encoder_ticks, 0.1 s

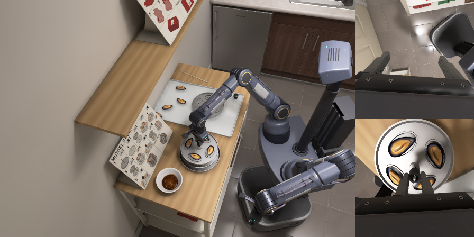R joints -7 40 17 75 -31 76 0, 542 -112 154, 0 0 -100, 50 -87 0, 24. L joints -6 2 -21 106 -16 65 -54, 377 344 181, 6 -6 -100, -70 -71 0, 110. Torso joints 512. Base. Camera 664 682 1503, -2 -59 -81, -98 16 -10
1973,2508,2241,2897,1698,2909,2053,24,1978,2075,1806,3250,1871,2785,1430,110,512,0,0,2048

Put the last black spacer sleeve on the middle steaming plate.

1979,2517,2236,2919,1693,2878,2058,1,1978,2074,1806,3251,1871,2785,1430,110,512,0,0,2048
